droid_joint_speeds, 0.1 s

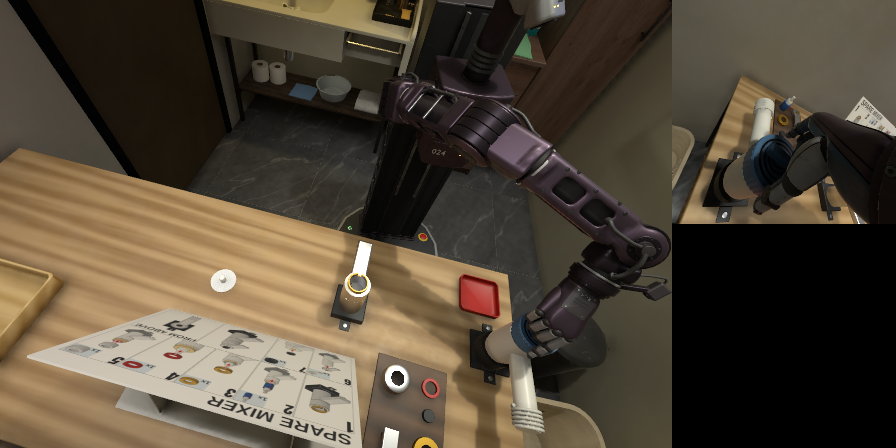R joints 119 -14 -123 55 98 -81 96, 589 94 183, 0 0 -100, 83 -56 0, 58, tips 13 -9 104, 13 86 105, 5 37 63, -8 34 56, -18 33 50. Torso joints 553. Base. Camera 763 -305 693, -57 3 -82, -8 99 10

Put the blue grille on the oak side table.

[0.00, 0.00, 0.00, 0.00, 0.00, 0.00, 0.00, 0.27, 0.000, 0.000, 0.000, 0.000, 0.000, 0.000, 0.000, 0.000, 0.000, 0.000, 0.000, 0.000, 0.000, 0.000, 0.000, 0.000, 0.000, 0.000, 0.00]
